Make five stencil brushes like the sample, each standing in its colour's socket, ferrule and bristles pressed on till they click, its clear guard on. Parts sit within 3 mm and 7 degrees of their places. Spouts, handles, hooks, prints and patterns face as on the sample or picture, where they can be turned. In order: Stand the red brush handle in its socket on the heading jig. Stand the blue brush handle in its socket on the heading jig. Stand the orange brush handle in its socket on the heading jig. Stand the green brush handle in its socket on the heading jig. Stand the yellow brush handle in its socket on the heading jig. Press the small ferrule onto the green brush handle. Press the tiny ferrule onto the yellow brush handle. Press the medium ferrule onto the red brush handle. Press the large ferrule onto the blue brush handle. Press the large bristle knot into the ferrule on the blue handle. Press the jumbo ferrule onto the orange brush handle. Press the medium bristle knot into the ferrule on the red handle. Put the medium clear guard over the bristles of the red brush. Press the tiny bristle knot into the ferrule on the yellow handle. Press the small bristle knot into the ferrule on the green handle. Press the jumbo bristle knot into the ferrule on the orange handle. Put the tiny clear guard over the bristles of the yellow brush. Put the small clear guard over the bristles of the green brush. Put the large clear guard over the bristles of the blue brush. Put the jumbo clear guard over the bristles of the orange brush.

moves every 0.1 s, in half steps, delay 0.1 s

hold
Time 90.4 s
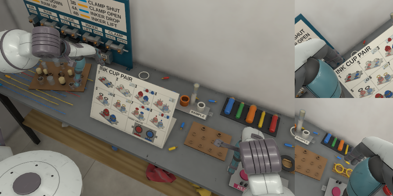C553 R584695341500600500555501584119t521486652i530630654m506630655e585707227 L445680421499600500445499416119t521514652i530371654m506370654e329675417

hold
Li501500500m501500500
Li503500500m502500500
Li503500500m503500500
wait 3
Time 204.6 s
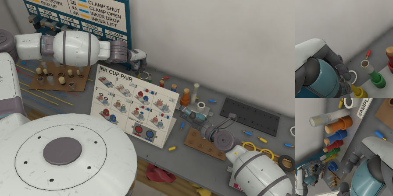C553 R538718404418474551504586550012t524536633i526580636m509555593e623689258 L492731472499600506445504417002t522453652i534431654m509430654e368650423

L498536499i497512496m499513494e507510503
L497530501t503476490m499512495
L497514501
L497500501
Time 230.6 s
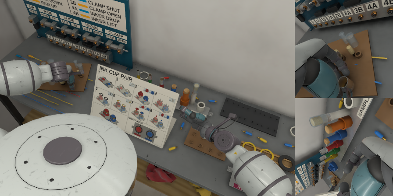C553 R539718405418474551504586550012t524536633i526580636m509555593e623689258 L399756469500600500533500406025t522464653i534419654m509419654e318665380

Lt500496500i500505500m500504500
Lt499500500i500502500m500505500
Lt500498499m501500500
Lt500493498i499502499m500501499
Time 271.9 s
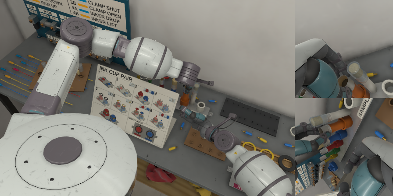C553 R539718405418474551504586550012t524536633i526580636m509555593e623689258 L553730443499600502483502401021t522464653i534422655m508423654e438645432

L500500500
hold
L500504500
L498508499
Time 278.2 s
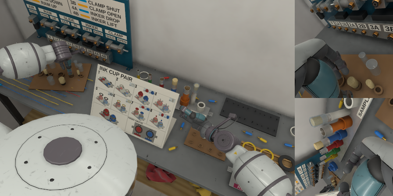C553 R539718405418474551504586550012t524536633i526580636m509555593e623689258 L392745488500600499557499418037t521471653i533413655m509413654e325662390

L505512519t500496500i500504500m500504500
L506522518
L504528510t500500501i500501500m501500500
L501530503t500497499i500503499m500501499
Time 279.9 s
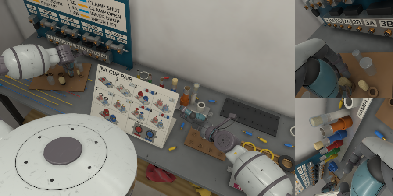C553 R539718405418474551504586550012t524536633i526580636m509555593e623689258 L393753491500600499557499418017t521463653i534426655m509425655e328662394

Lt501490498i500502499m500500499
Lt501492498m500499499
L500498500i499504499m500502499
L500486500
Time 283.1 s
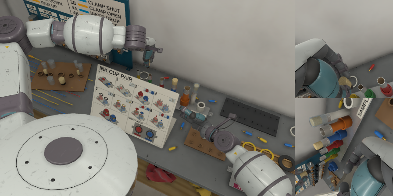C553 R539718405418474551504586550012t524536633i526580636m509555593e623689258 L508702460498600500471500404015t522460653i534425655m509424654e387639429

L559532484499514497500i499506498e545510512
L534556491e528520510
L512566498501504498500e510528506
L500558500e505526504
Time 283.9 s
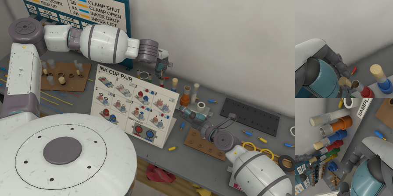C553 R539718405418474551504586550012t524536633i526580636m509555593e623689258 L519717457500600500463500407015t522460653i534426655m509424654e394645432

hold
L506506500
L513510501501500498500
L514512502
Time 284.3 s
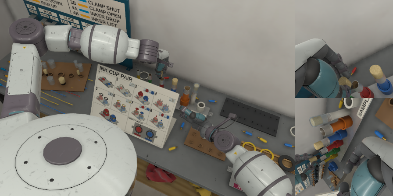C553 R539718405418474551504586550012t524536633i526580636m509555593e623689258 L520718457500600500463500407015t522460653i534426655m509424654e395646432

L514510504502500496500
L508510501
L503512499
L500516500
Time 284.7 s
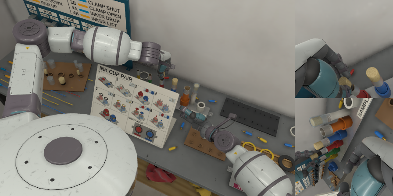C553 R539718405418474551504586550012t524536633i526580636m509555593e623689258 L522720457501600501463502407015t522460653i534426655m509424654e397647432

L500518500
L500512500
hold
hold
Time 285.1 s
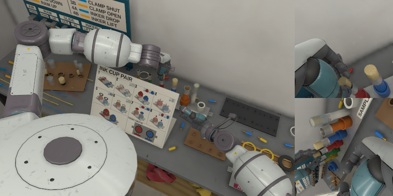C553 R539718405418474551504586550012t524536633i526580636m509555593e623689258 L522723457502600501463502407015t522460653i534426655m509424654e397649432

hold
L500510500t502489497i499507498m499505498
L500524500t503479493i498512496m499509496e502502501
L500536500t504469488i497517493m499514493
L500540500i497517493
L498542499t504469488i497516494m499514494
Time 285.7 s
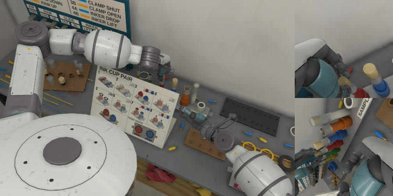C553 R539718404418474551504586550012t524536633i526580636m509555593e623689258 L522725457502600502463502407012t521458652i534427654m509426653e397649433

L497538501
L499522502
L499506502
L499498502
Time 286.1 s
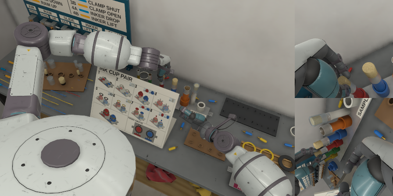C553 R539718404418474551504586550012t524536633i526580636m509555593e623689258 L522725457502600501463502407012t521458652i533426654m508425653e397650433

L499492502
L500490500
Lt503475491i498514495m500511495
Lt503479493i498512496m500510496
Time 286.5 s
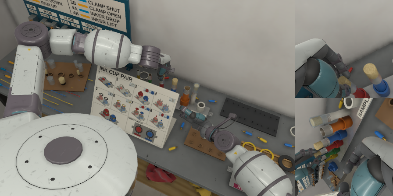C553 R539718405418474551504586550012t524536633i526580636m509555593e623689258 L522724457502600501463502407012t521458652i534426654m508425654e397649433

hold
hold
hold
L498506499
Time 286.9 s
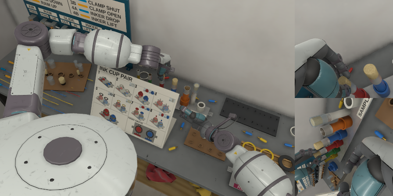C553 R539718405418474551504586550012t524536633i526580636m509555593e623689258 L522724457502600501463502407012t521458653i534426654m508425654e397649433

L498510499
L500510500
hold
hold
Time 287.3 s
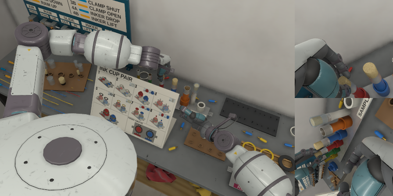C553 R539718405418474551504586550012t524536633i526580636m509555593e623689258 L522725457502600501463502407012t521458653i534426654m508425654e397650433

Lt503475491i498513495m500511495
Lt502480493i498511496m500509496
Lt501493498i499504499m500503499
Lt500501500i500499500m499500500
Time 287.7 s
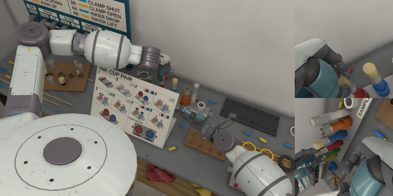C553 R539718405418474551504586550012t524536633i526580636m509555593e623689258 L522725457502600501463502407013t521459653i534426654m509425654e397650433

Lm500499500
Li500499500m500499500
Lt500501500i500499500m500499500
Lt500503500i499497500m500497500
Lt500507500i499492500m500492500
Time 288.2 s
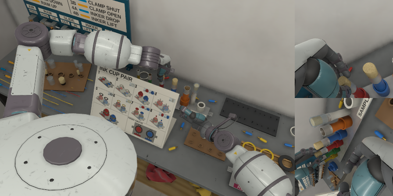C553 R539718405418474551504586550012t524536633i526580636m509555593e623689258 L522725457501600501463502407018t521462653i534423655m508423654e397650433

Lt500509500i499490500m501490500
Lt500506500i500494500m501494500
hold
hold
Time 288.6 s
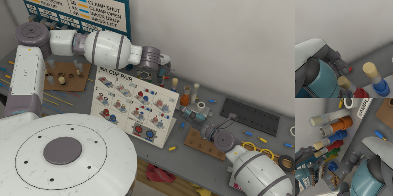C553 R539718405418474551504586550012t524536633i526580636m509555593e623689258 L522725457501600501463502407035t521469653i533415655m509414654e397650433

L500498500
L500484500e503488499
L500466500e499476497
L498440499e495472496
L496424500e490464494
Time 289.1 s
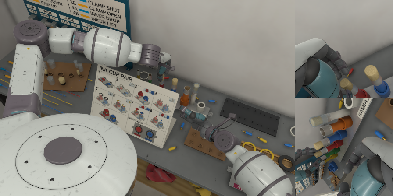C553 R539718405418474551504586550012t524536633i526580636m509555593e623689258 L522719457502600501463502407035t521469653i533415655m509414654e396646432

L480418507
L461424514499502502500
L438446524
L421462532500502500500e422496478
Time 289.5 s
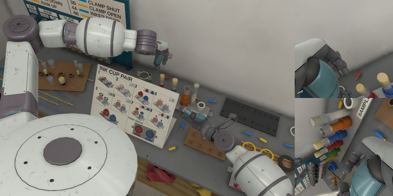C553 R539718404418474551504586550012t524536633i526580636m509555593e623689258 L513703461501600501462501407035t521469653i534415655m509414654e388641430

L404478538500502500500e408502472
L397484539500504500500e404510466
L392492541e403518463
L392498541499504502500e408520461
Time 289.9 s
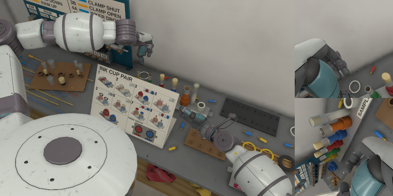C553 R539718405418474551504586550012t524536633i526580636m509555593e623688258 L494699468501600501460502408035t521469653i534415655m509414654e368643423

L392512541e413524459
L393514542e418526457
L393520542500502500500e422528454
L393522542500504500500e427528452
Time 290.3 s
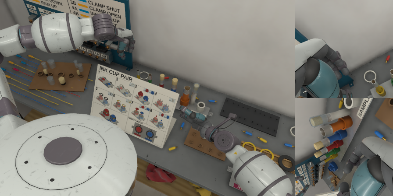C553 R539718405418474551504587550012t524536633i526580636m509555593e623689258 L469703477501600501458501409035t521469653i534415655m509414654e351648413

L394522540500504500500e433526452
L394524540e438524452
L394528540499502502500
L394526540499504502500
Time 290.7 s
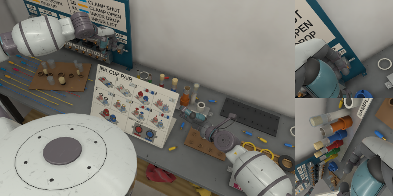C553 R539718405418474551504586550012t524536633i526580636m509555593e623689258 L447708486500600500456500410035t521469653i534415655m509414654e338654403

L397530539
L396534541500502500500
L399542540500502500500
L402546537500502500500
